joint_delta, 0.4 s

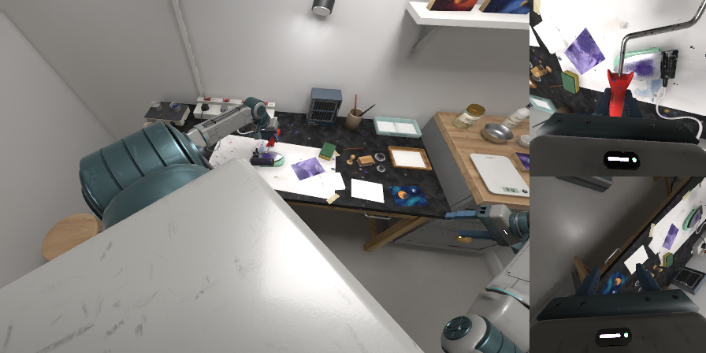R joints 44 0 58 30 -105 -3, 711 -131 240, -8 49 -87, -17 85 50, 65. L joints 3 48 83 60 -68 29, 537 566 158, 36 -15 -92, -54 78 -33, 24. Torso joints 931. Camera 98 59 849, 34 44 -83, 79 -61 0

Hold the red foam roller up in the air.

R487498462626540488500 L515429560575484473476
